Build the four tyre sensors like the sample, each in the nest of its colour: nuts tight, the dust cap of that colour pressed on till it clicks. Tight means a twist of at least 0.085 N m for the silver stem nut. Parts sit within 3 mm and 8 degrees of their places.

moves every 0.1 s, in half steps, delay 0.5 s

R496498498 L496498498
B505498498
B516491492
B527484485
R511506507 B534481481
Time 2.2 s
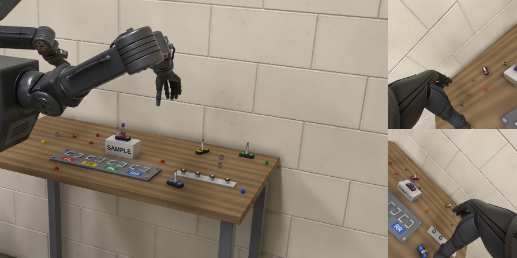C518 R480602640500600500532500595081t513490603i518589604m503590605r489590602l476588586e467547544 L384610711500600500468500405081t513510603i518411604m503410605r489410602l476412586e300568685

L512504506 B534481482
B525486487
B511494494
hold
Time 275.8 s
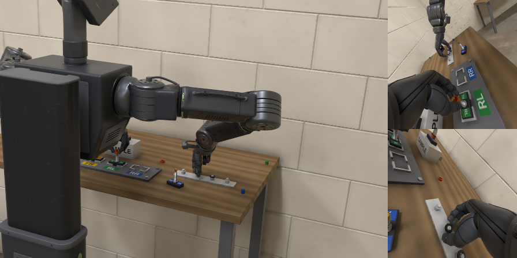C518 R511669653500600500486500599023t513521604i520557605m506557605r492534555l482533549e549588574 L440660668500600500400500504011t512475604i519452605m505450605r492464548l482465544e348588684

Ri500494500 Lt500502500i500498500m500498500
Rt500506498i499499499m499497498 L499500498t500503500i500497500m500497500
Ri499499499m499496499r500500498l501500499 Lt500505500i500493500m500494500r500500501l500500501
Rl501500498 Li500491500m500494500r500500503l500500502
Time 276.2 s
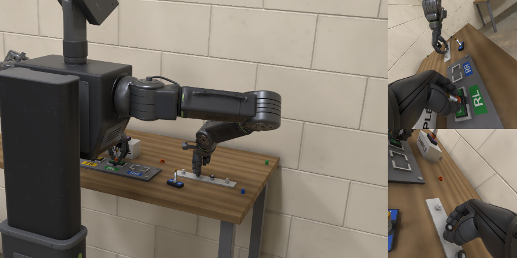C518 R511669653500600500486500599016t513524605i520552605m506553606r492534555l482533549e549588574 L440664668500600500400500504012t512476605i520452606m505450605r492464548l482465544e349591684

Rt500505499i500498499m500497499r500500497 Lt501502500m500495500l501502504
Rl500500498 Lr500500503
Ll500500502
Ll500500501
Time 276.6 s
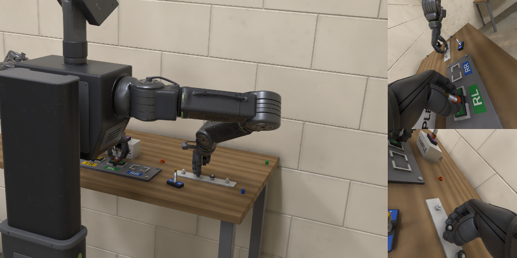C518 R511669653500600500486500599014t513524604i520549606m505552605r492534555l482533549e549589574 L440665668500600500400500504018t512478605i520449606m505447605r492464548l482465544e349591684

L499496498r499500502l500500502
L499482498l500500501
Rt499505499r500501499l500501499 L499466498l500500501
L499450498r500501501
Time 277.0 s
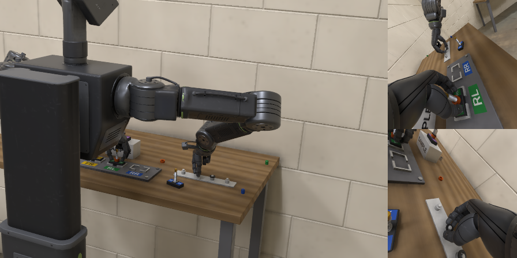C518 R511669653500600500486500599013t513525604i520549605m505552605r492534552l482533547e549589574 L440665668500600500400500504028t513481605i520441606m505441605r492465552l482467548e349591684

Rm500496499 L499442498i500499500m500499500
L499436498
Rt500506499 L494432502500498500500r500501501
Rm500496498r499500499 L476426521500492500500
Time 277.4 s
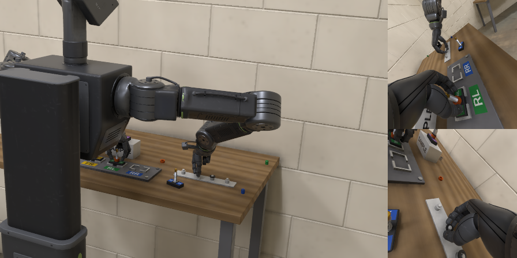C518 R511669653500600500486500599013t513525604i520549605m505552605r492534552l482533546e549589574 L440663668500600500400500504028t513481605i520441606m505441605r491465554l482467549e349590684

R499496498 L457424542500488500500
R499486498 L436432566500484500500
R499472498 L419446584500482500500
R497454500 L408460593498480501500e409486444
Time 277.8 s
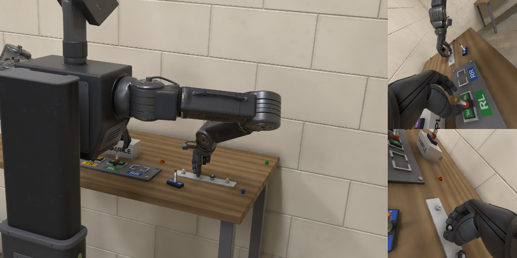C518 R511669653500600500486500599013t512525604i520549605m505552606r492535551l482534546e549589574 L440652668500600500400500503028t513481605i520440606m505440605r491466555l482467550e347583684

R493434501 L404470599500480500500e423496445
R477410504 L402478601500480500500
R461392507 L402484604501480502500
R437386513 L399490603501480502500
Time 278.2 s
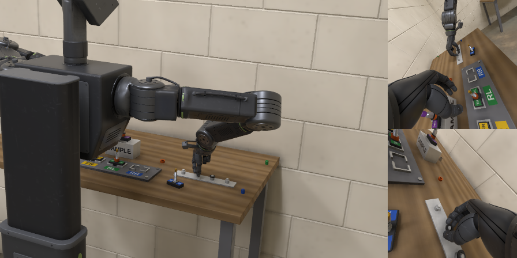C518 R511668653500600500486500599013t513525605i520549605m505552605r491535550l482534546e549588574 L432642676500600500400501497029t513481605i520440606m505440605r491466555l482467550e339578680

R417392517e498454549 L399492603501480502500
R395406519500500500500 L399494603500480500500
R382422523 L399496603498480501500
R371440525 L399498603501480502500
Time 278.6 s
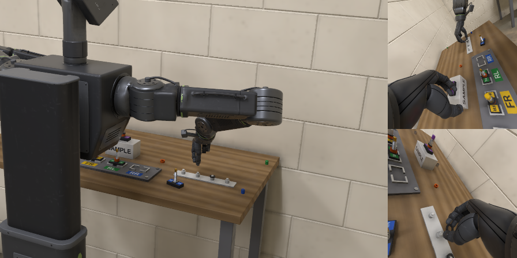C518 R508654654500600500486500599013t513525605i520549605m505552605r491535550l482534546e549584571 L415637694501600500401501484029t513481605i520440606m505440605r491466555l482467550e323578668

R365454527e459454642 L400500605501478502500
R359472527 L402500604501478502500e504502505
R358486528t499507498l500500499 L401500602501480502500e512500514
R358502528 L407500597501480502500e517498520
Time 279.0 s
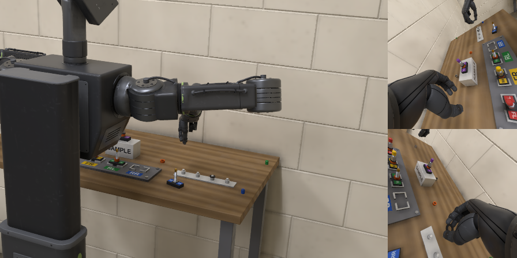C518 R495639657500600500486500599013t513525605i520549605m505552605r491535550l482534546e548579577 L400636709501600500403501474029t513481605i520440606m505440605r491466555l482467550e318580664

R359516527 L413500589503482503500e520496520
R365538524 L431500570503486503500
R376558522e394530616 L451500550501490502500
R404574517e406532590 L474498528501494502500
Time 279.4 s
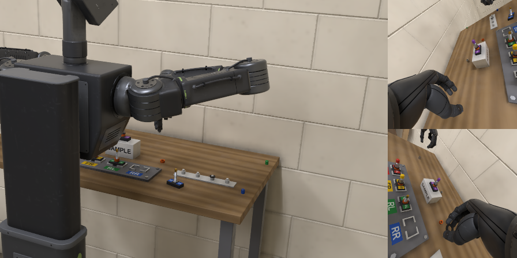C518 R473632662500600500486500599013t513525605i520549605m505552605r491535550l482534546e543571599 L384636727501600499407501463029t513481605i520440606m505440605r491466555l482467550e316581662

R435582511e427536563
R466572503
R487556498
R497534497
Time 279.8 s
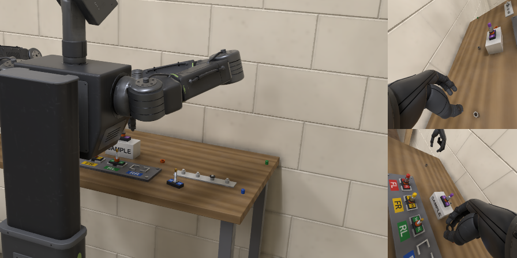C518 R447637667501600499486501599013t512526604i520549605m505552605r491535550l482534545e522572629 L369636742501600499411500454029t513481605i520440606m505440605r491466556l482467550e319581665

R502518499
hold
hold
hold
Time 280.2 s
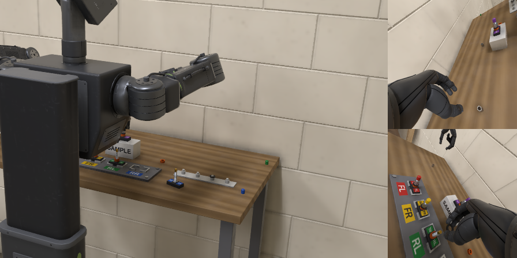C518 R439649668500600500486500599013t512526604i520549605m505552605r491535550l482534545e513577637 L367636744500600500412500453029t513481605i520440606m505440605r491466555l482467550e320580666

Rm500494498
hold
R502498496
R505498496 L505498496
